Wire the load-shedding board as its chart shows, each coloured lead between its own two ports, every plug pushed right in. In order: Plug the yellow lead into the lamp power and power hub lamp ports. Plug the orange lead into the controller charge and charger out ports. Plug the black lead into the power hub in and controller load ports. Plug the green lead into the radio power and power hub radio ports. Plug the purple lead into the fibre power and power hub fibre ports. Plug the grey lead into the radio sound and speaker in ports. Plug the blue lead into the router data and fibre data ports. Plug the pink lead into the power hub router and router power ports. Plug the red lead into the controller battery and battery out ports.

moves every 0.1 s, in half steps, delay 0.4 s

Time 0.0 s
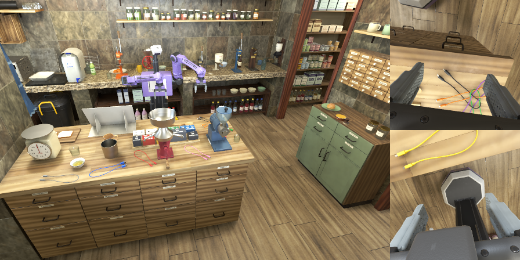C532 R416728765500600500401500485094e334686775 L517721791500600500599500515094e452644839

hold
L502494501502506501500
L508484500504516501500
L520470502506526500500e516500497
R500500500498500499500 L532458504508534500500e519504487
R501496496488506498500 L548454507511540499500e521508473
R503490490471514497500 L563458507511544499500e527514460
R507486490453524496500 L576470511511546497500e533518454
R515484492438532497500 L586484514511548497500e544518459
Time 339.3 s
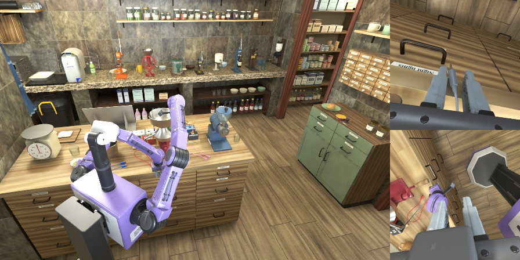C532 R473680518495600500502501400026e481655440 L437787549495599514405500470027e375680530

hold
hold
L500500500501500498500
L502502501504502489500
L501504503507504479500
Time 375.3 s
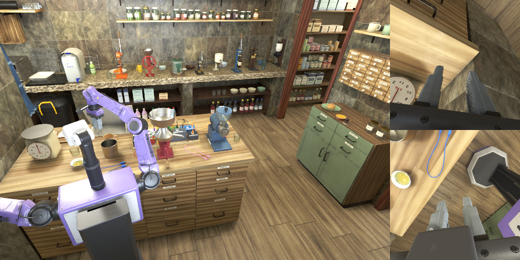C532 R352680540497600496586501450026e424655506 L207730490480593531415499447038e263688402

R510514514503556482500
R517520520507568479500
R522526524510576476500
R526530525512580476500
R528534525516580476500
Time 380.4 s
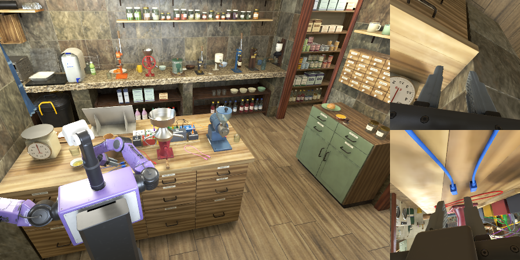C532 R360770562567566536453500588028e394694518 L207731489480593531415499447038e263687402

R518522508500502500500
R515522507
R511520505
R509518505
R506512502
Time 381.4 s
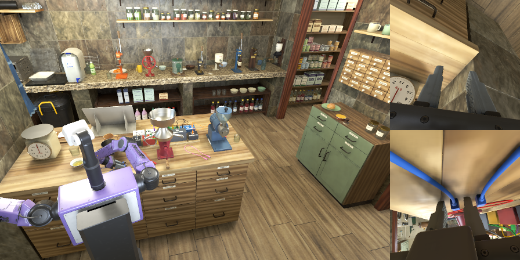C532 R369779566567565535454500589028e399698523 L207731490480593531415499447038e263687402

hold
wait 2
R501494503 L516500509491488495500
R501478498 L536500518483478488500
R496454486498500499500 L566498531476468482500
R492434466 L591496539476464478500
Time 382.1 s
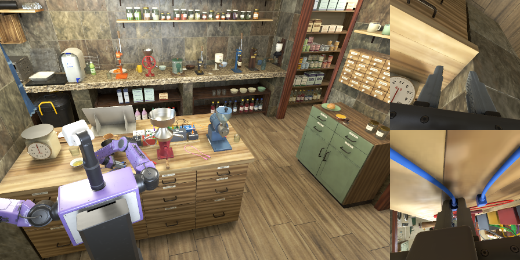C532 R369779565567566535454500589011e399698523 L207730489480593531415499447038e263688402

R483430428497500501500e498436474 L609498547476464476500
R475440394497502503500 L617500549478464476500
R468462368496502507500 L620502552478464476500e531464577
R469482356492504512500 L621504555481466475500
R474500354490506518500 L623506557481466475500
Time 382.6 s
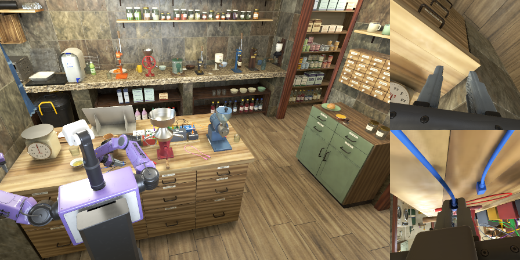C532 R368772563567566535454500589011e400693522 L218730495485598516426500433038e266681410

R485514359487508523500 L624508560483468474500
R503526382484510531500 L626508560485468474500
R523536413480510538500 L626510560487468473500e531496568
R538538466482510538500 L626512560487468473500e528502563
R545534510483510534500 L625514562490468472500e527508561
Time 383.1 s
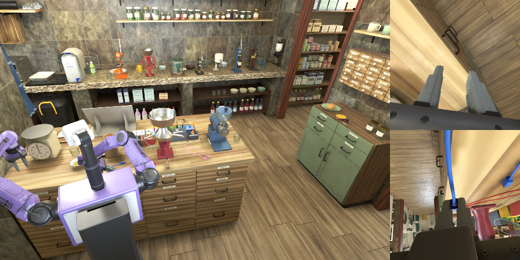C532 R362766536561573531455500589011e400683518 L242731505500600499445500417038e272673426

R537524530487508527500 L623516563490468472500e528510559
R526516529492506518500 L623518563492470472500e526512556
R514506517 L621518563494470471500e524516551
L619522562494468471500e522518549
R502500501499500502500 L619522562497468470500e520520544
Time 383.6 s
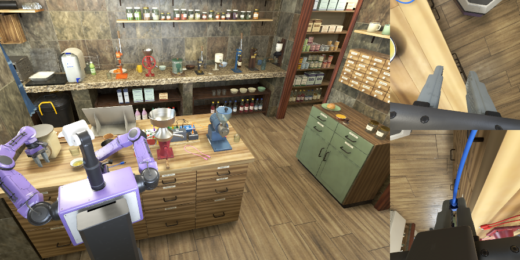C532 R366772524545587520460500592011e414686528 L265733516517598493463499407038e279671440

L618524564497468470500e519522541
L620524567499468470500
L618526566501468471500
R500500500 L615528567503466470500
L613530567503466470500
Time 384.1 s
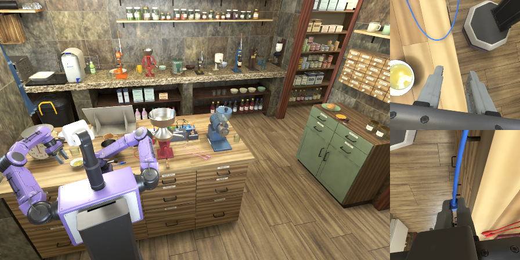C532 R369774528539591516462500593011e423687531 L290737529538592493484499401038e285674451

L611534566504466468500
L609534567506464468500
L607538567508464467500
L603542568510462468500
L598548568512460468500e499546523
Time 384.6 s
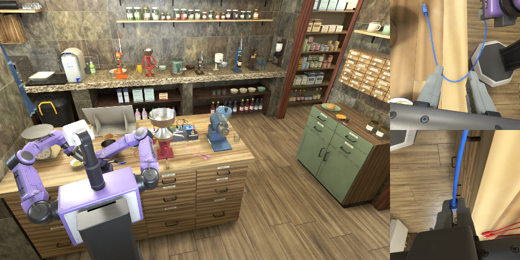C532 R370774528538591515462500593011e423687532 L316743544558581505509499400038e289679459

L590554568514460469500
L584564566515466473500
L575572561513474479500
L562572551510482487500
L546564540506490494500
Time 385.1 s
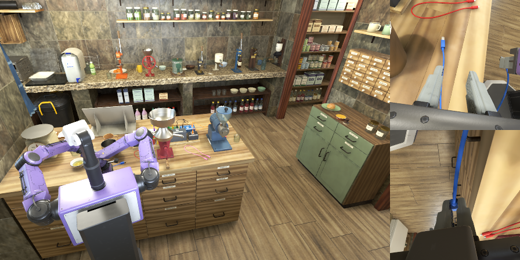C532 R370774528538591515462500593011e423687532 L338752557571566525534499406038e291685465

L532548527
L522534517
hold
L505510504
hold
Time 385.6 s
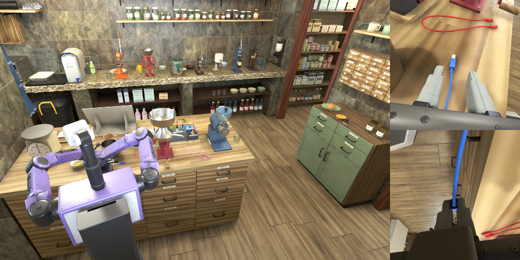C532 R370774528538591515462500593011e423687532 L352766568574555539547499412038e294699472

hold
hold
L514510509500500500490
L529520515
L540528521
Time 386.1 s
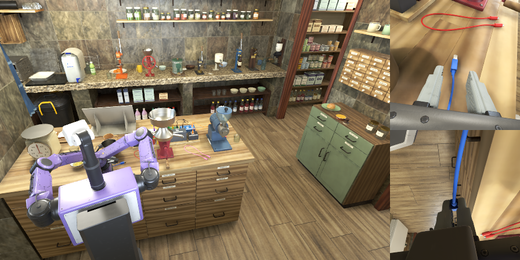C532 R370774528538591515462500593011e423687532 L354769570574554539547500412038e297703474

L540526521502502501500
L534524517
L527520515
L520522510
L516520509
L511520505
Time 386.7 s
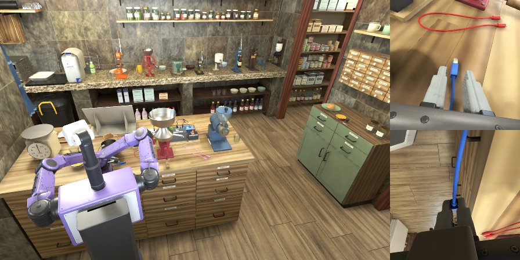C532 R370774528538591515462500593011e423687532 L359773572574554539547500412028e302707477

L509518505
hold
hold
L502504501
L502504501499500502472
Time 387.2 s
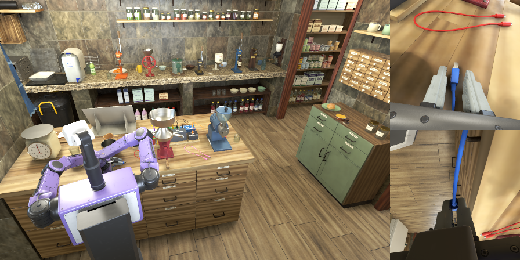C532 R370774528538591515462500593011e423687532 L363777575574554539546500411028e307712479

hold
hold
hold
hold
hold
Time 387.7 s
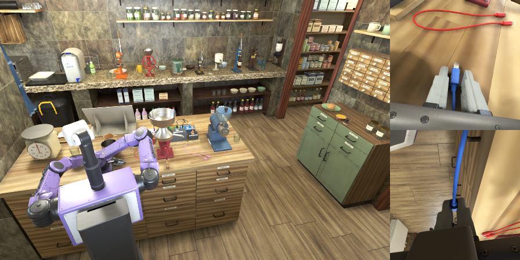C532 R369774528538591515462500593011e423687532 L364778575574554539546500411011e307713479

R504472508497498501500 L502494501
R507440513496494505500 L502480501
R506404514496492507500 L501454498
R506382508497490510500 L498426493
R504370499496488511500 L493396487498500499500
R507380492495484511500 L490376478
R525438493493484510500 L484366470497502503500
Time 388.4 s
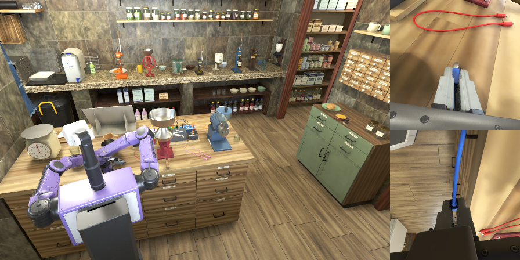C532 R370768529536592515461501592011e425685531 L364777575574555539547500411011e307712479

R544502499493486510500 L479364460495504509500
R555546505495490509500 L474366450491506514500
R550556507496494507500 L468372442491508516500e489392442
R534540506 L461382431490510520500e489400436
R515522500 L454390421490510520500
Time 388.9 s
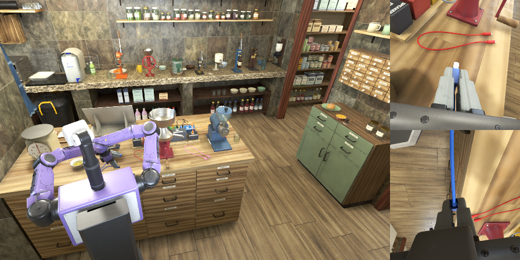C532 R372748529528595515452500588011e437675528 L362754572573556539547500412011e303696476

R503508499500498500500 L446400412488510524500
L439412406488510526500
L435432400487510527500
L434452396487512529500
L435480400486512531500
